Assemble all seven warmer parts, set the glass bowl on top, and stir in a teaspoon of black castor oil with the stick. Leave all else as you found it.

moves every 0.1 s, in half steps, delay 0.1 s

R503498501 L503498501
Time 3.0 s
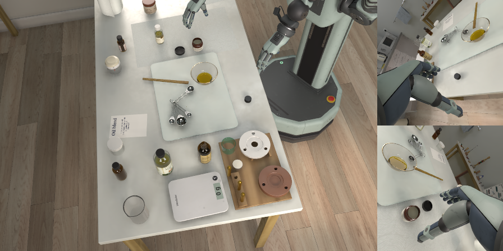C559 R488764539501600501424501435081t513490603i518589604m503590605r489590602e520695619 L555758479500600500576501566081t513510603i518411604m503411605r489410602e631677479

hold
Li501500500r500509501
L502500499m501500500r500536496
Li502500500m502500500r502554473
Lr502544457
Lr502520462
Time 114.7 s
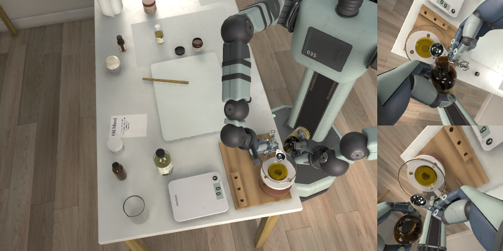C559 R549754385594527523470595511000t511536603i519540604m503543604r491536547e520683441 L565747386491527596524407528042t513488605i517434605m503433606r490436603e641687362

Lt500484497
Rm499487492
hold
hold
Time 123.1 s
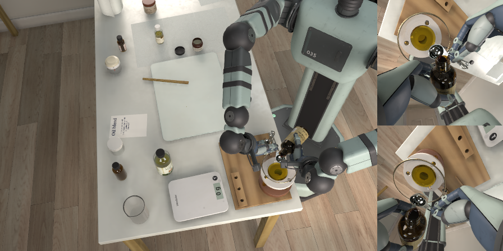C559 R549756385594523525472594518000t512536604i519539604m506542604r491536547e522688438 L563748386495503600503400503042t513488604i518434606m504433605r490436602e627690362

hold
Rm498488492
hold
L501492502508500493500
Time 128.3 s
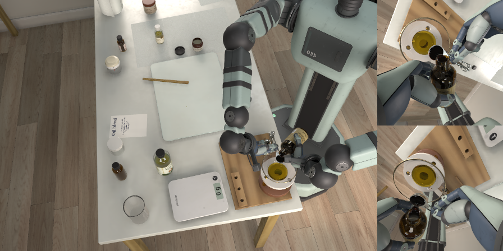C559 R549756385594523525472594518000t512536604i519539604m506542604r491536547e522688438 L564750386493515599514402516042t513488604i517434606m503433606r489436602e634690361

hold
L499498503
hold
hold
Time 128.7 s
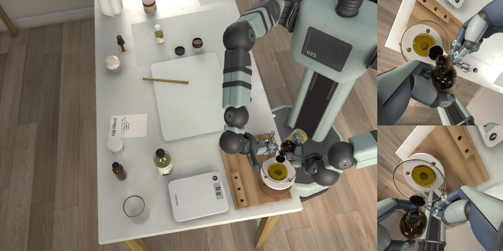C559 R549756384594523525472594518000t512536604i519539604m506542604r491536547e522688438 L563750386493517598515403517042t513488604i517434606m503433606r489436602e634690361

hold
hold
hold
hold
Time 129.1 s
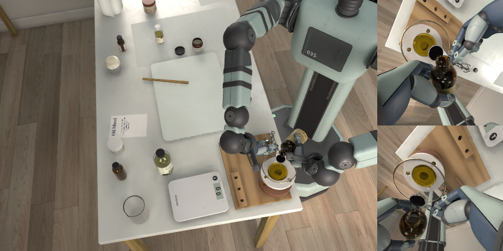C559 R549756385594523525472594518000t512536604i519539604m506542604r491536547e522688438 L563750386493517598515403517042t513488604i517434606m503433606r489436602e634690361

hold
hold
hold
hold
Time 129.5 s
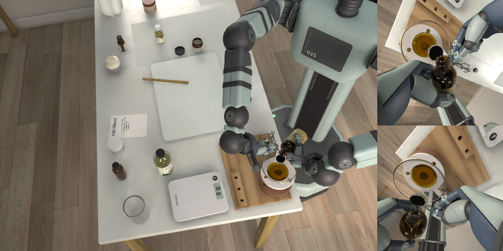C559 R549756385594523525472594518000t512536604i519539604m506542604r491536547e522688438 L563750386493517598515403517042t513488604i517434606m503433606r489436602e634690361

hold
hold
hold
hold
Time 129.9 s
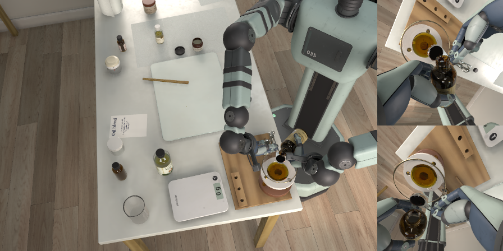C559 R549756385594523525472594518000t512536604i519539604m506542604r491536547e522688438 L563750386493517598515403517042t513488604i517434606m503433606r489436602e634690361

hold
hold
hold
hold
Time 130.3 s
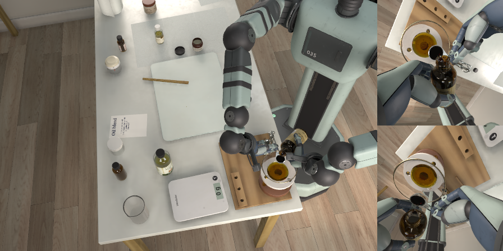C559 R549756385594523525472594518000t512536604i519539604m506542604r491536547e522688438 L563750386493517598515403517042t513488604i517434606m503433606r489436602e634690361

hold
Lt499485498i500509499r501502500
L501494504495500504500
L501490504490500508500
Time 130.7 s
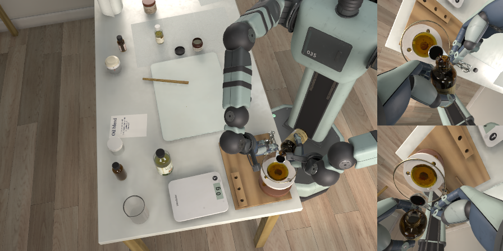C559 R549756385594523525472594518000t512536604i519539604m506542604r491536547e522688438 L563750386493517598515403518042t512488604i518434606m503433606r490436602e634689361

L503484503484500515500
L503480503478500520500
L505476502473500524500
L505476502471500524500t500486498i500508499m501507498e544492502
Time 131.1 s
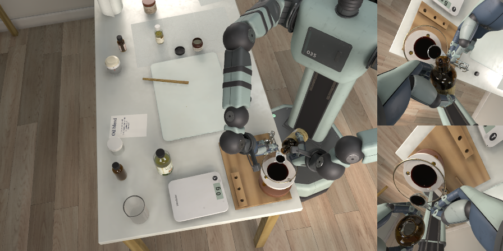C559 R549756385594523525472594518000t512536604i519539604m506542604r491536547e522688438 L564748386491529595526408530042t512488604i518434606m503432606r490436602e642687362

L507480502471500524500
L506484500471500524500
L507490497469500525500r500502500
L509494496471500524500
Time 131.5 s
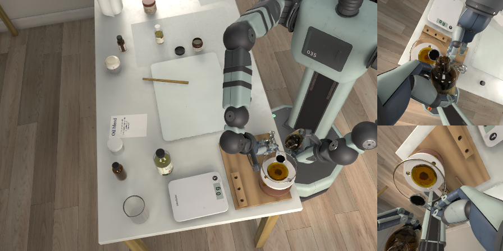C559 R549756384594523525472594518000t512536604i519539604m506542604r491536547e522688438 L565745385484546587541423548042t512488604i518434606m503433605r490436602e652686363

R501498502498498505500 L511500496472500526500
R499498503496496512500 L510504494472500526500
R499496503493494520500 L512504493471500524500t501485498r500503499
R499496503491494525500 L512504493469500525500
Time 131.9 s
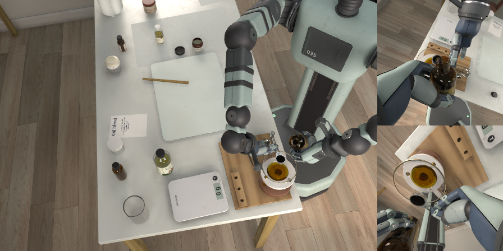C559 R549756384592529527466593516000t512536604i519539604m506542604r491536547e524684438 L567746382474560576554443563042t511488604i518434606m503433605r490436602e662688364

R499496503491494527500 L511504496469500525500
R497496503491494527500 L511504496471500524500
R498498501489494526500 L512504493471500524500
R498498501489494526500 L512506493472500526500
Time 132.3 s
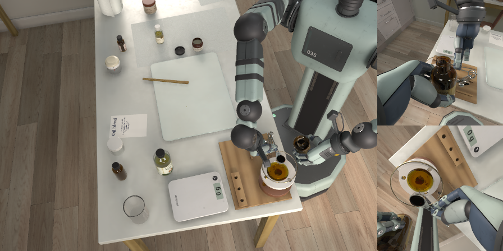C559 R548757384583547528449585508000t512536604i519539604m506542604r491536547e531677438 L569747380463569562562469572042t512488604i518434606m503433605r489436602e672693366

R499496503491492527500 L511506496473498525500t502485498r500502500
R499496503491492527500 L511504496475498523500
R501498502492494523500 L507502497481500516500
R499498503493496516500 L504502499487500510500
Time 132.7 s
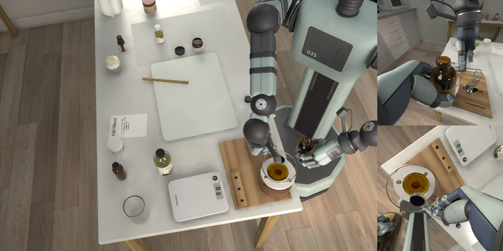C559 R548757384571564528433574499000t512536604i519539604m506542604r491536547e540671438 L571749378450572548564494576042t512488604i518434606m503433605r489436602e680700368

R497498503497498508500 L501500502493500505500
hold
hold
hold
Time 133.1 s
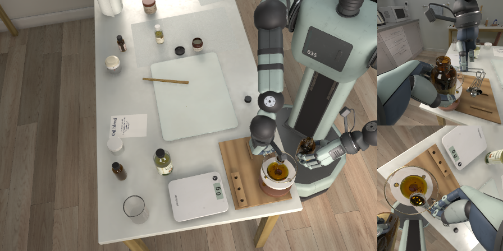C559 R547757384567568528429571497000t512536604i519539604m506542604r491536547e541670439 L571749377448573544565500576042t512488604i518434606m503433605r489436602e681701369

hold
hold
R501498504
hold
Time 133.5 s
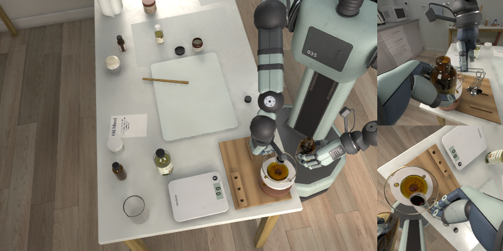C559 R548757384567568528430571497000t512536604i519539604m506542604r491536547e541670439 L572749377448573545564499576042t512488604i518434606m503433605r489436602e681701369

hold
R501498502
hold
hold
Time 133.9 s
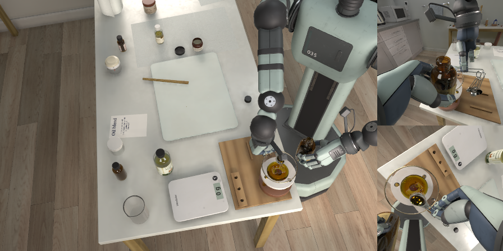C559 R548757384567568528430571497000t512536604i519539604m506542604r491536547e541670439 L571749377448573545564499576042t512488604i518434606m503433605r489436602e681701369

hold
hold
hold
hold
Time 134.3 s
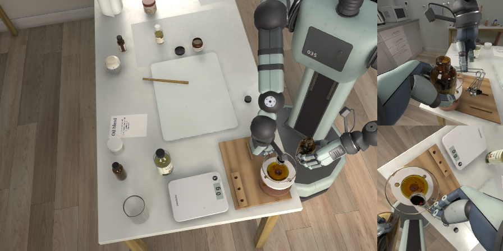C559 R548757384567568528430571497000t512536604i519539604m506542604r491536547e541670439 L571749377448573545564499576042t512488604i518434606m503433605r489436602e681701369

hold
Lt502484497i499508499m500506499
hold
hold
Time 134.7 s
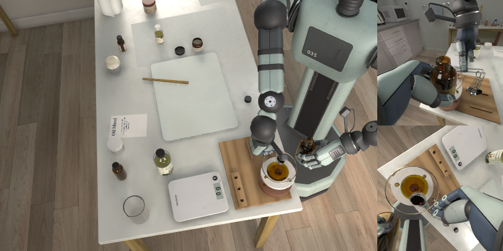C559 R548757384567568528430571497000t512536604i519539604m506542604r491536547e541670439 L571749377448573545564499576042t513488604i518434606m503433605r489436602e681701369

hold
hold
hold
hold
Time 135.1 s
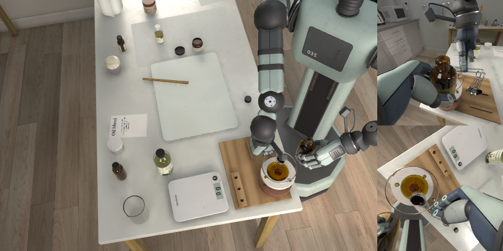C559 R548757384567568528430571497000t512536604i519539604m506542604r491536547e541670439 L571749377448573545564499576042t513488604i517434606m503433605r489436602e681701369

hold
hold
hold
hold
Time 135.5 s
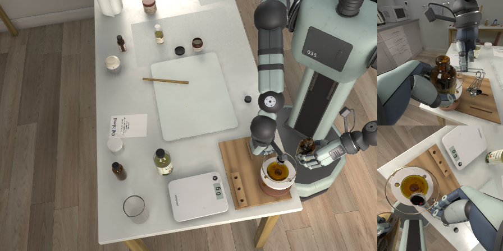C559 R548757384567568528430571497000t512536604i519539604m506542604r491536547e541670439 L571749377448573545564499576042t513488604i517434606m503433605r489436602e681701369

Re490512495 Lt500485498
hold
Re484518493
Re486520491
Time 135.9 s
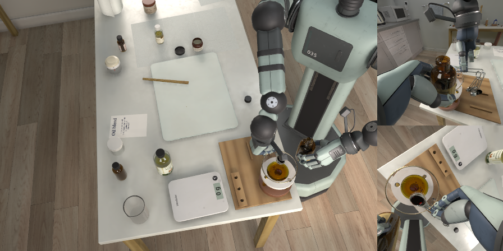C559 R548757384567568528429571497000t512536604i519539604m506542604r491536547e539672438 L571749377448573545564499576042t513488604i517434606m503433605r489436602e681701369

Re487522490
R501500504500500504500e494518491
R501498504494500517500t505521490i497486492
R501496504489500528500
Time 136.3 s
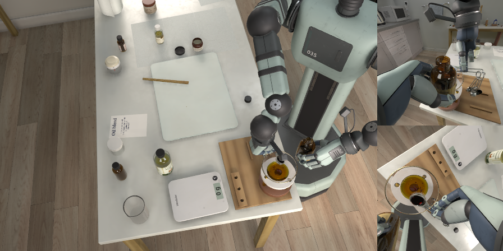C559 R548757384566570527428569496000t512536604i519539604m506542604r491536547e538674437 L571749377448573545564499576042t513488604i517434606m503433605r489436602e681701369

R504496505491500521500
hold
hold
hold
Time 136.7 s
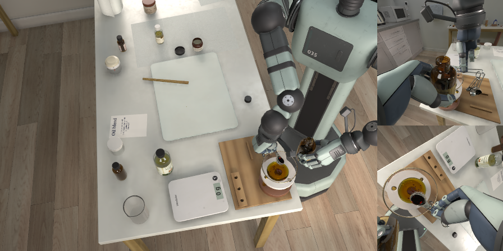C559 R548757384557578524420560493000t513536604i518540604m506542604r491536547e540672438 L572749377448573545564499576042t513488604i517434606m503433605r489436602e681701369

hold
hold
Ri497486493
hold
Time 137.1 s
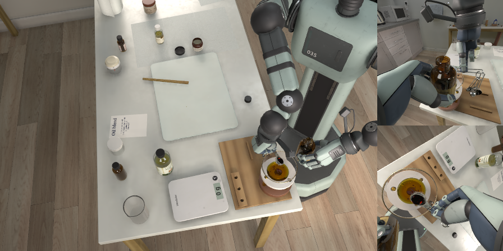C559 R548757384557578524420560493000t513536604i518540604m506542604r491536547e540672438 L571749377448573545564499576042t513488604i517434606m503433605r489436602e681701369

hold
hold
Ri496485491
hold
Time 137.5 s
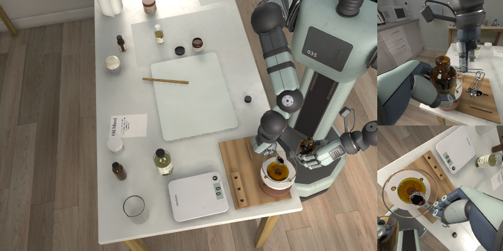C559 R548757384557578524421560493000t513536604i519540605m506542604r491536547e540672438 L571749377448573545564499576042t513488604i517434606m503433605r489436602e681701369

hold
hold
hold
hold
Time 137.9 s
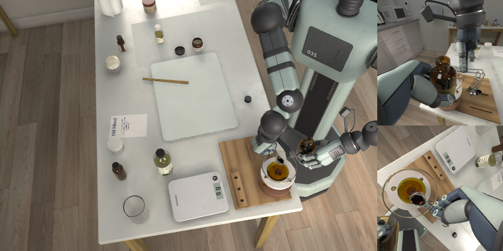C559 R548757384557578524421560493000t513536604i519539604m506542604r491536547e540672438 L571749377448573545564499576042t513488604i517434606m503433605r489436602e681701369

hold
hold
Ri496486493
hold
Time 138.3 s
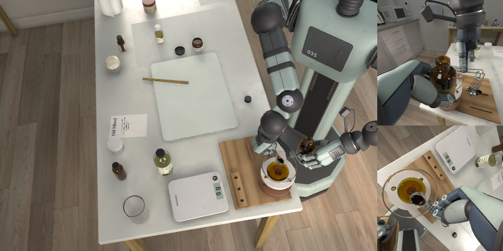C559 R548757384557578524421560493000t513536604i519539604m506542604r491536547e540672438 L571749377448573545564499576042t513488604i517434606m503433605r489436602e681701369

hold
Rt504521490i495484491
Lt499485497r501502500
hold
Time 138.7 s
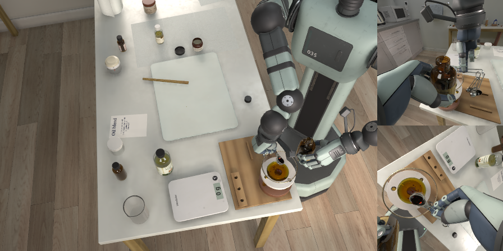C559 R548757384557578524421560493000t513536604i519539604m506542604r491536547e540672438 L571749377448573545564499576042t513488604i517434606m503433605r489436602e681701369

hold
hold
hold
hold
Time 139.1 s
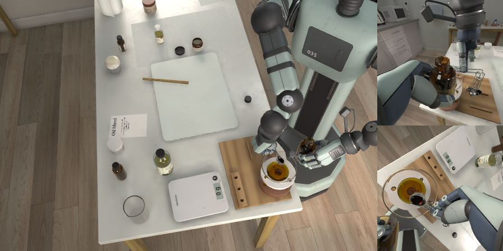C559 R548757384557578524421560493000t513536604i519539604m506542604r491536547e540672438 L571749377448573545564499576042t511488604i517434606m503433605r490436602e681701369

Lt502485498
hold
hold
hold
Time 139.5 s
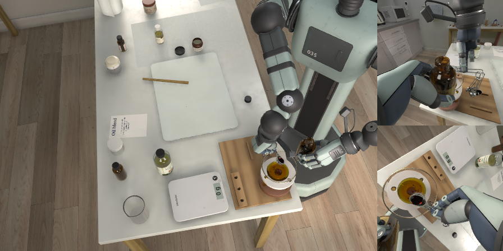C559 R548757384557578524421560493000t513536604i519539604m506542604r491536547e540672438 L571749377448573545564499576042t512488604i517434606m503433605r490436602e681701369

hold
hold
hold
hold
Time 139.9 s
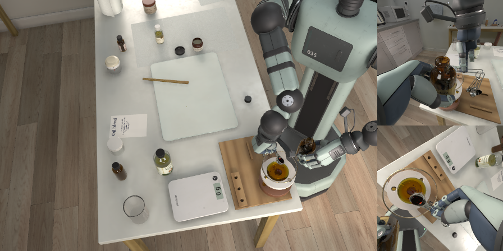C559 R548757384557578524421560493000t513536604i519539604m506542604r491536547e540672438 L571749377448573545564499576042t512488604i517434606m503433605r490436602e681701369

hold
hold
R499498503501500497500
R499496503503500492500
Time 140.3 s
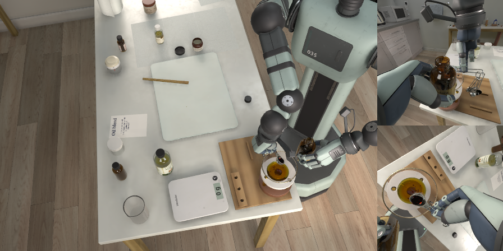C559 R548757384557578524421560493000t513536604i519539604m506542604r491536547e540672438 L571749377448573545564499576042t512488604i517434606m503433605r490436602e681701369

R497492503506500483500
R498486505508500477500
R496472506508498477500
R497456508507498480500
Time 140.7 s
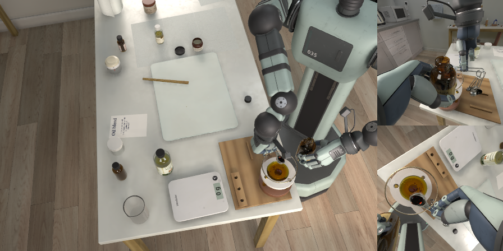C559 R548755384567569528429570496000t512536604i519539604m506542604r491536547e537673438 L571749377448573545564499576042t512488604i517434606m503433605r490436602e681701369

R498440511506498487500 Lt502485498r500503500
R499432513502496493500
R500430515500496496500 L493498505
R498434516503496497500 L485498506
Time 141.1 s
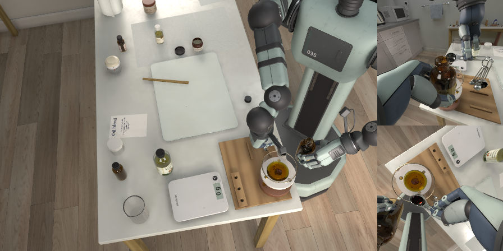C559 R548742385572563531435576497000t512536604i519539604m506542604r491536547e539668441 L571749377448573545564499576042t513488604i517434606m503433605r489437603e680700368

R496442512503496497500 L475498508
R497450510 L469498508
R499464509499498498500 L465498509e460492481
R498478507 L467498509
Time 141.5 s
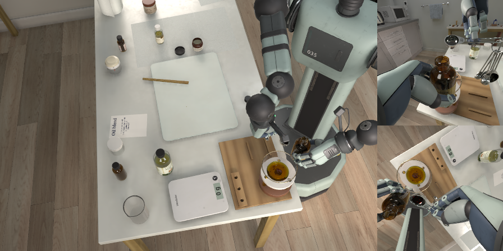C559 R547731387572561533436577497000t512536604i519539604m506542604r491536547e542664443 L566749378448573545565499576042t513488604i517434606m503433605r489437603e673698365

R500490504 L473498508
R501496504502500499500 L481496507
L491496504
L497498503
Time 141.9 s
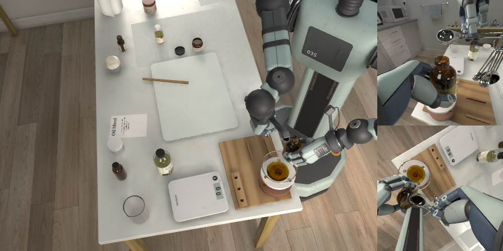C559 R547729387572560534437578497000t512536604i519539604m506542604r491536547e543663443 L561749379448573545565499576042t513488604i517434606m503433605r489437603e668697363

hold
hold
hold
hold
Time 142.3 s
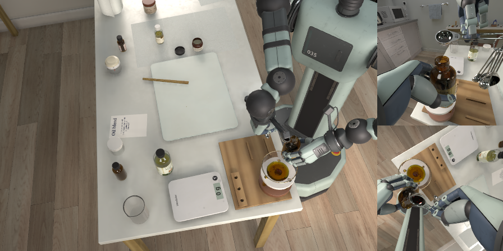C559 R547729388572560534437578497000t512536604i519539604m506542604r491536547e543663443 L561749379448573545564499576042t513488604i517434606m503433605r489437603e668697363

R498500505
hold
hold
R499498503
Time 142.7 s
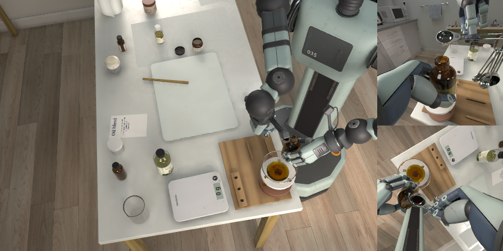C559 R547729388572560534437578497000t512536604i519539604m506542604r491536547e543663443 L561750379448573545565499576042t513488604i517434606m503433605r489437603e668697363

hold
hold
hold
hold
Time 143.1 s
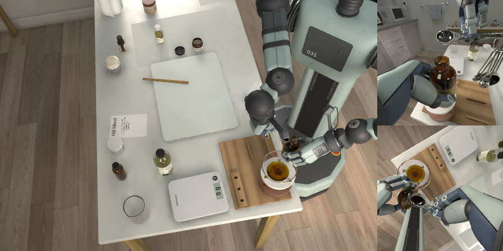C559 R547729388572560534437578497000t512536604i519539604m506542604r491536547e543663443 L561750379448573545564499576042t513488604i517434606m503433605r489437603e668697363

hold
hold
hold
hold
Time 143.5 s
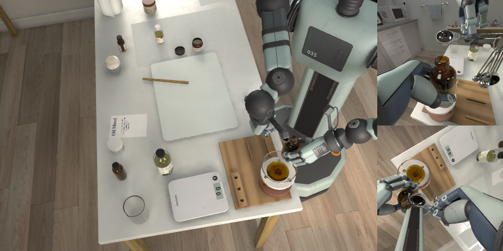C559 R547729388572560534437578497000t512536604i519539604m506542604r491536547e543663443 L561749379448573545564499576042t513488604i517434606m503433605r489437603e668697363

Lt500485498i500508499r500503499
hold
hold
hold
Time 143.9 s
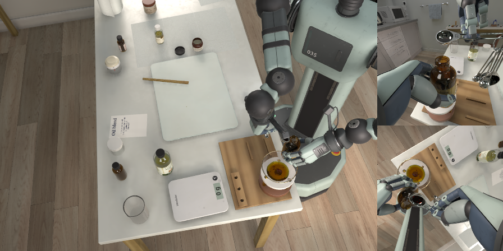C559 R547729388572560534437578497000t512536604i519539604m506542604r491536547e543663443 L561749379448573545564499576042t513488604i518435606m503433605r489437602e668697363

hold
R500498504496496506500 L494498500
R499498503492494512500 L487498499
R498498501488490520500 L478498498
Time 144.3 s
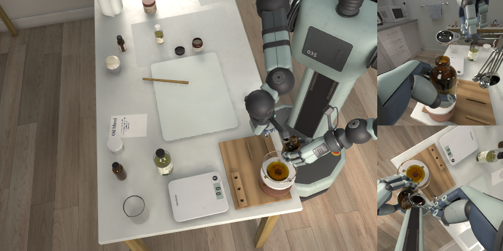C559 R547729388570563534435576494000t512536604i519539604m506542604r491536547e543662444 L560750379448573545564499576042t513488604i518435606m503433605r489437602e667696363

R498498501485488527500 L471498496
R498496501482486531500 L473498496
R498496501482484531500 L482496498
R500496500482484531500 L492496501
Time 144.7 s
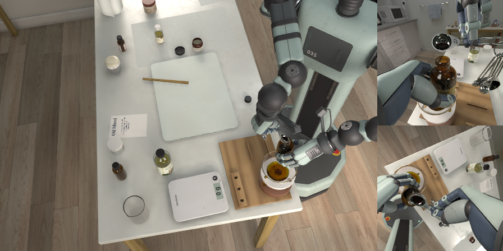C559 R546729387554578532423561480000t512536604i519539604m506542604r491536547e549657448 L555750378448573545564499576042t513488604i518435606m503433605r489437602e661695362

R500496500482486531500
R500496500482486531500
R501496502479486530500
R501496502477486528500t505521490m498488492 L499498503
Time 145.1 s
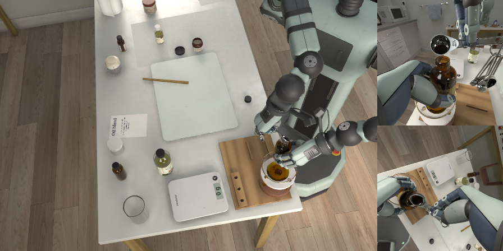C559 R545729386531591526415539465000t513536604i519539604m506542604r491536547e554653452 L554749378448573545565499576042t513488604i518435606m503433605r489437602e661695362

R500496504476486527500e504486520
R501496504476486527500e497490514
R501496504476488527500e495492510
R501496502476488527500m498487491e497494508
